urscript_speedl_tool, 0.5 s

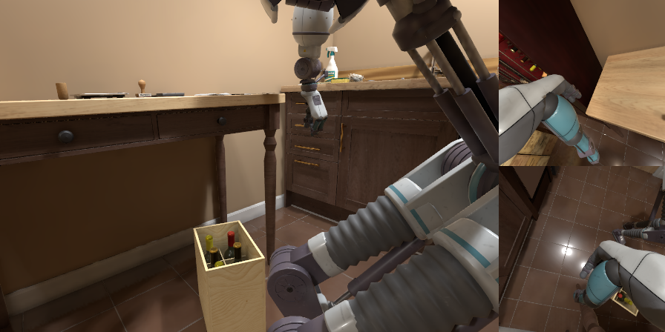R 258 151 1167, -15 79 60, 37 60 -71, 17, tips 22 32 153, 23 84 154, 8 54 93. L -563 -253 540, 0 100 0, 100 0 -8, 119, tips 22 14 152, 30 -130 154, 6 -130 154. Camera 863, -1 26 97, 100 3 0

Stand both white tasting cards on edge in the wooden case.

speedl(in_tool([-0.032, 0.029, -0.011, 0.30, -0.24, -0.17]), a=5) # right
rq_move(219) # right
set_thumb([0.000, 0.000, 0.000]) # right
set_index([0.000, 0.000, 0.000]) # right
set_middle([0.000, 0.000, 0.000]) # right
speedl(in_tool([0.002, 0.001, 0.000, 0.00, 0.00, 0.00]), a=5) # left
rq_move(0) # left
set_thumb([0.000, 0.000, 0.000]) # left
set_index([0.000, 0.000, 0.000]) # left
set_middle([0.000, 0.000, 0.000]) # left
